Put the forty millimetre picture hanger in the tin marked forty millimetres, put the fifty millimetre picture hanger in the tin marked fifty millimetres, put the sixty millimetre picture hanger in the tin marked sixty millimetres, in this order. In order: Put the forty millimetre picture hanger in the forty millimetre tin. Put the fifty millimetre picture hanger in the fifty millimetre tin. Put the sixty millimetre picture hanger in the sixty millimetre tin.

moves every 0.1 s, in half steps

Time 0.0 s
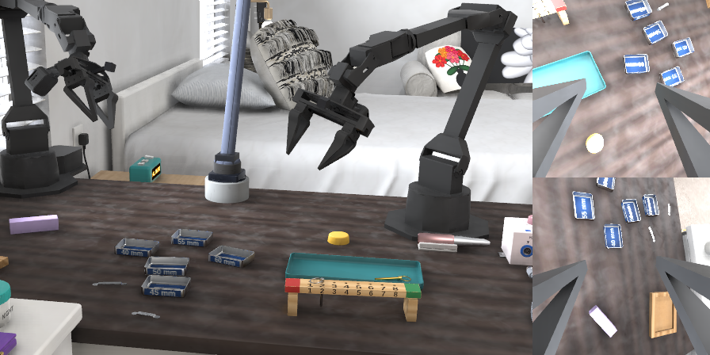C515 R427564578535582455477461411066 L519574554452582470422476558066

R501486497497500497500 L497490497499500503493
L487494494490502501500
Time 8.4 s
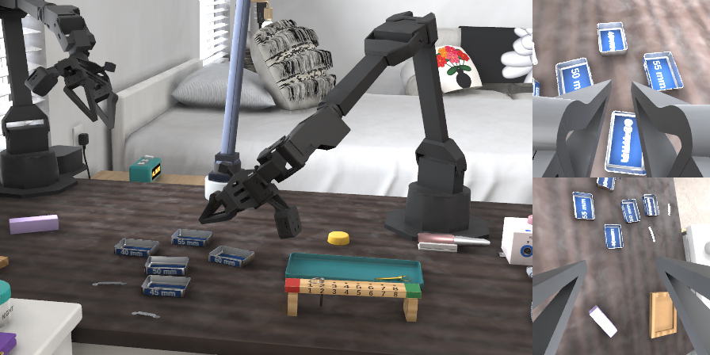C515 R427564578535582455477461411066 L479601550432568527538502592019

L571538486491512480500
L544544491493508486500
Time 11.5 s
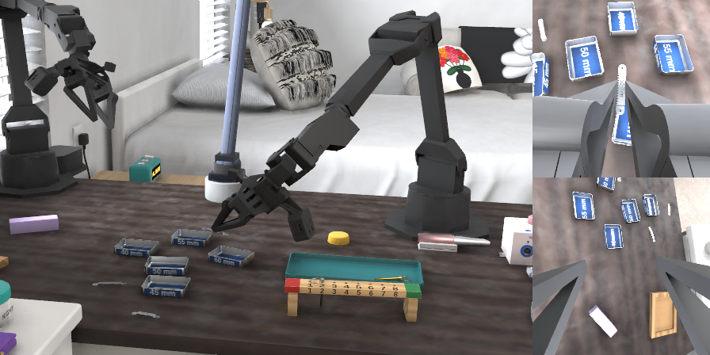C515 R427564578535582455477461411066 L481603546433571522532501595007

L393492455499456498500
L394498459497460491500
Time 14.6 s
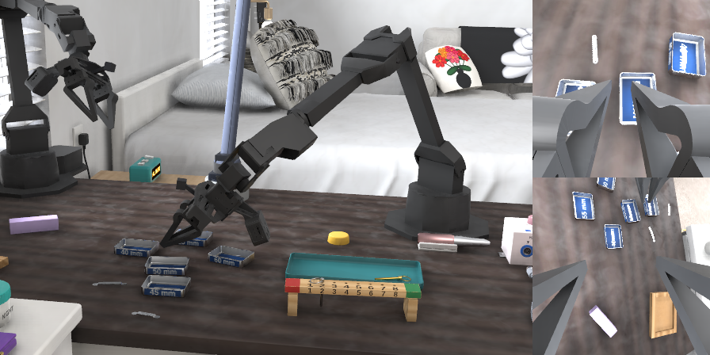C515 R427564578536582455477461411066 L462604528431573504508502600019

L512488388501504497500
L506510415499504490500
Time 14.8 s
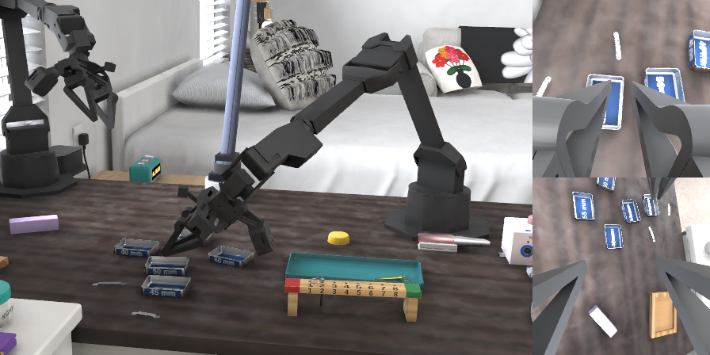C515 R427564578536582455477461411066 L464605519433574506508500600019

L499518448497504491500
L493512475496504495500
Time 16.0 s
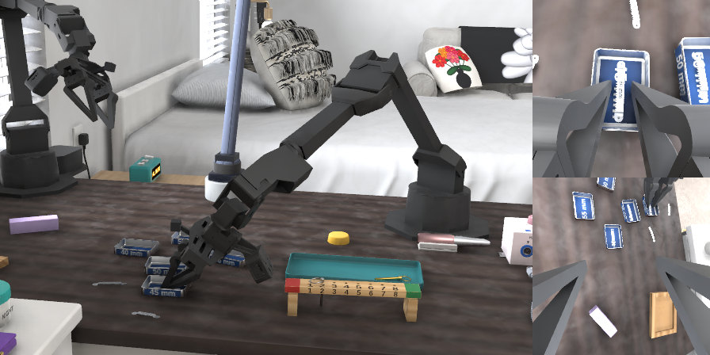C515 R427564578536582455477461411066 L464617516440580507511500599019

hold
hold
hold
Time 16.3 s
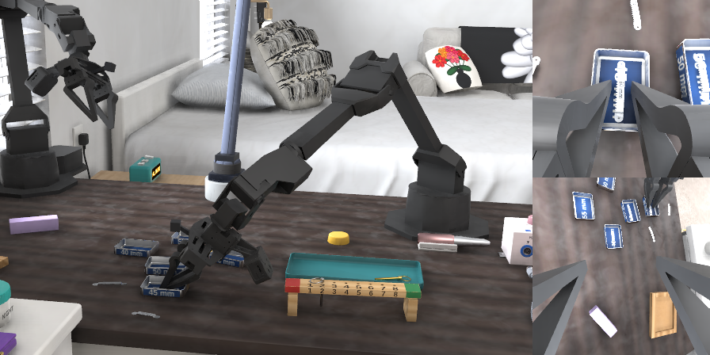C515 R427564578536582455477461411066 L463617516440579506511500599019

L496496501498500501481
hold
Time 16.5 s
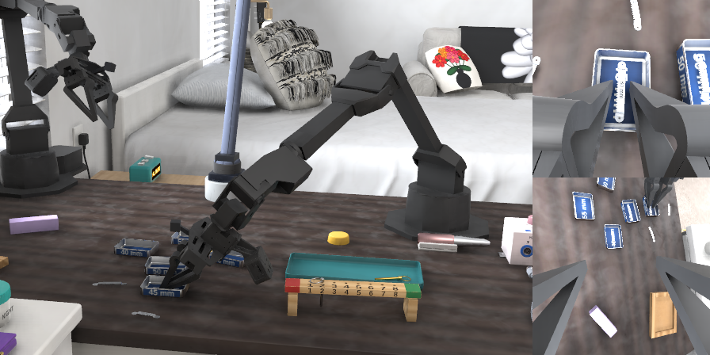C515 R427564578536582455477461411066 L463617516439579506511500599012

hold
hold
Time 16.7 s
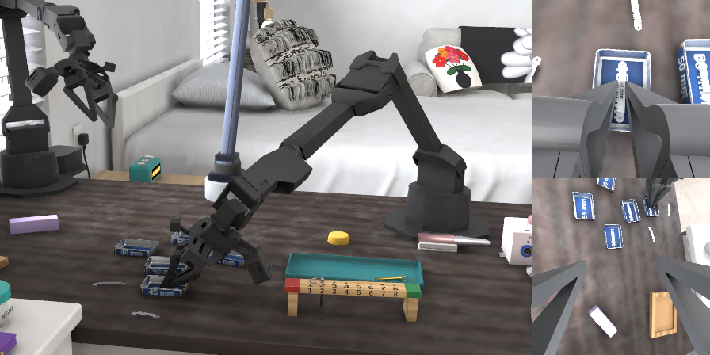C515 R427564578536582455477461411066 L463617516439579506511501599007

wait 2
L495474498497500503500
L493434492496500506500
L494400494495502510500
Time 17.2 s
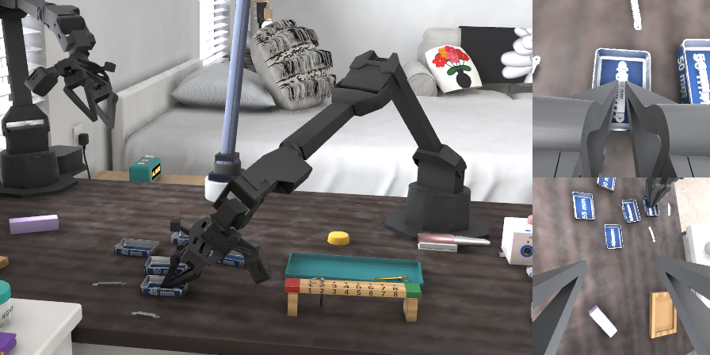C515 R427564578536582455477461411066 L464617516440580507511499599007

L501376502495502515500
L510364516494502525500
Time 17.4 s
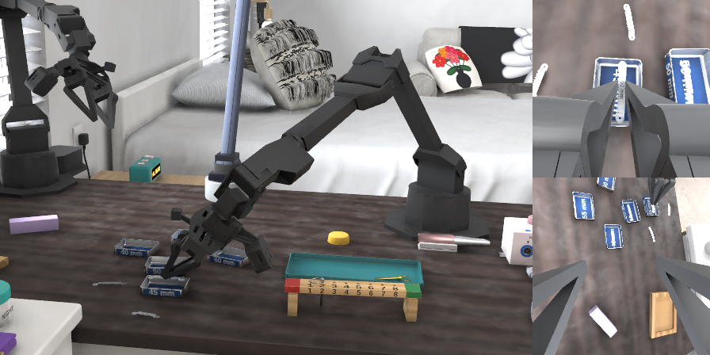C515 R427564578536582455477461411066 L464613516439579507512500599007

L530380536495498535500
L551412561497496539500
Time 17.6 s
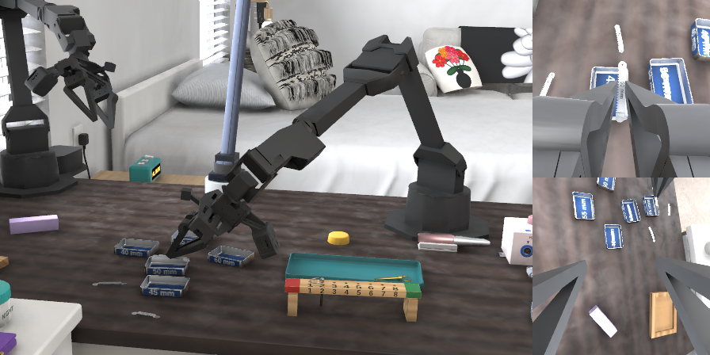C515 R427564578536582455477461411066 L466604520432573508513502599007

L565436577499494539500
L573454589
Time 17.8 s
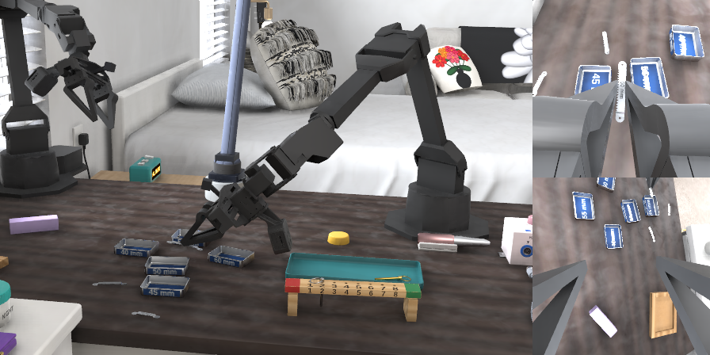C515 R427564578536582455477461411066 L470602525427568508513503599007

L577468598501492510500
L572480598501492496500
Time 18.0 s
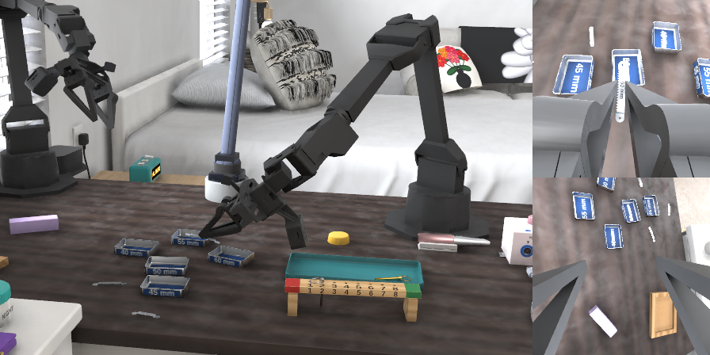C515 R427564578536582455477461411066 L477602533425565507511502599007

L563490595497496484500
L549510578495498480500
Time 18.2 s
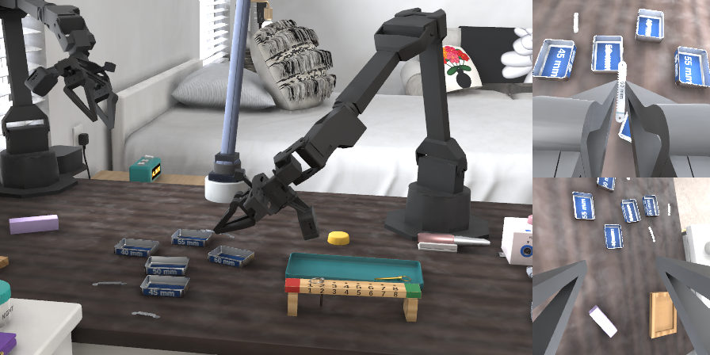C515 R427564578536582455477461411066 L482602541427568506510501600007

L534534554496500482500
L521540529497500486500
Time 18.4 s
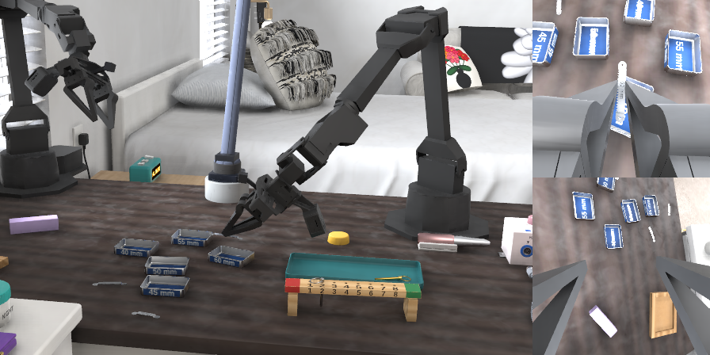C515 R427564578536582455477461411066 L486606547433574506510500600007

L510524511
hold
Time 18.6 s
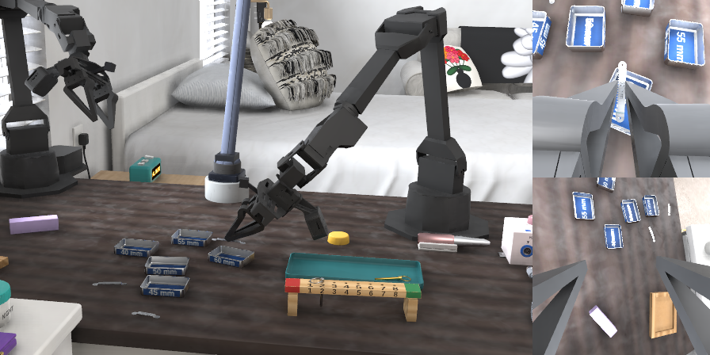C515 R427564578536582455477461411066 L487609548434575506510501600007

hold
hold
